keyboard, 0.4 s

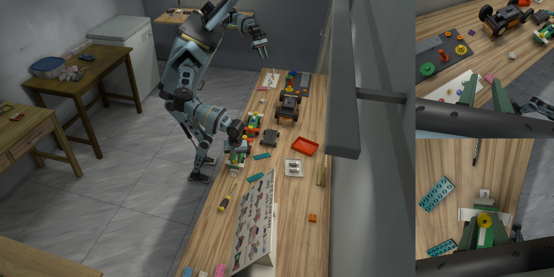R 94 1054 1071, 0 100 -1, -100 0 0, 24. L 363 908 1963, 30 72 -63, -91 1 -42, 27. Base. Camera 1127, -3 64 77, 100 4 0

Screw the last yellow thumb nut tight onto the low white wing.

R> a1 f1 e45 x10
